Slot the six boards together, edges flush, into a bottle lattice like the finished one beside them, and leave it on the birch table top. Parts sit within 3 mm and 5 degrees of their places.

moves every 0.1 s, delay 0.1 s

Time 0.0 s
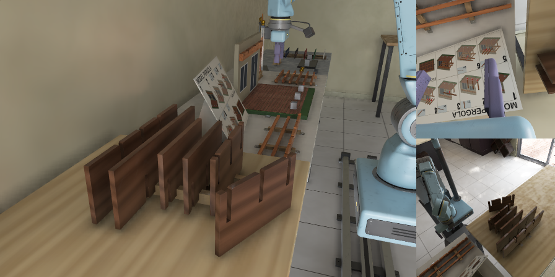C523 R556556531500600500467500405072e619484485

hold
R500498500
R500492500e500492500
R500484500e500483500
R500478500e500478500
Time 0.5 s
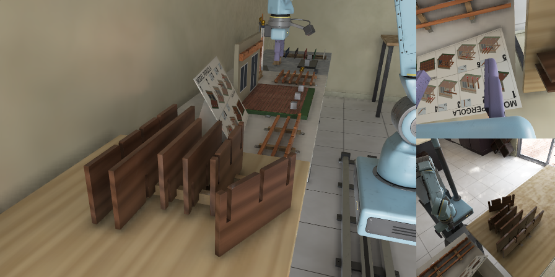C523 R556553531500600500467500405072e620483484

R500474500e501478500
R500475500e501479500
R500479500e500480500
R500480500e500480500
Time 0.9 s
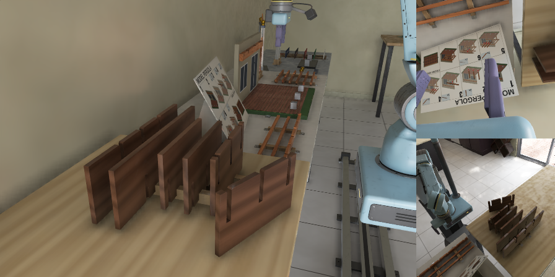C523 R556543531500600500467500405072e620473484

R500480500e500480500
R500481500e500480500
R500481500e499480500
R500482500e499480500
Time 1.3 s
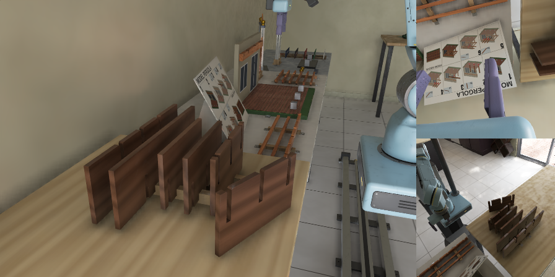C523 R556534531500600500467500405072e620464484

R500486500e498480501
R500493500e499488501
Re499496500
R500500500
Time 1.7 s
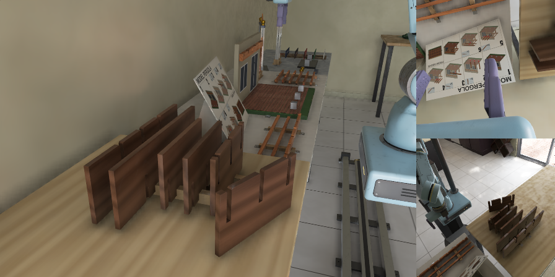C523 R556529531500600500467500405072e619457485

hold
hold
B500501502
B500504511
B500509525
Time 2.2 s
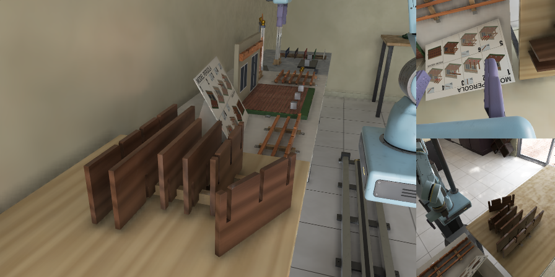C523 R556529530500600500468500405072e619457484

B500515539
B501520551
B502523562
B503525568
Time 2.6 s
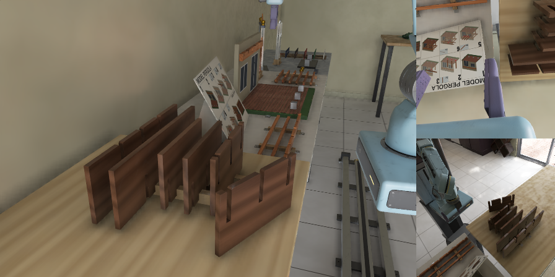C523 R546529510500600500480500402072e616457475

B505527572
B506527573
B507526570
B508523563
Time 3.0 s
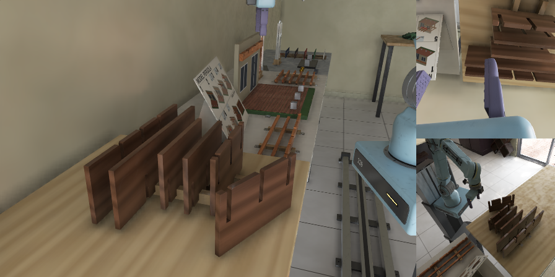C523 R535529475500600500502500400072e611457455

B508519555
B507514543
B505509529
B502505515
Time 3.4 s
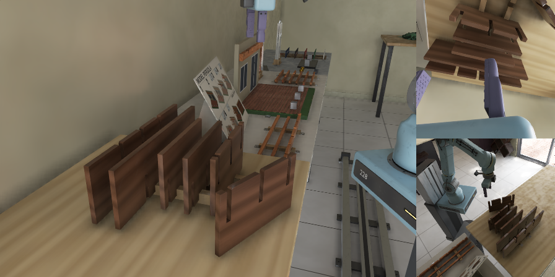C523 R530529449500600500517500402072e608457440

hold
hold
hold
hold
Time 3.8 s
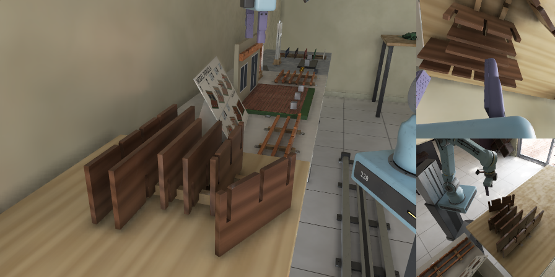C523 R530529447500600500519500402072e608457438

R500501498500500500491
R500506491500497499500
R500513481501494497482
R499520471501492496500
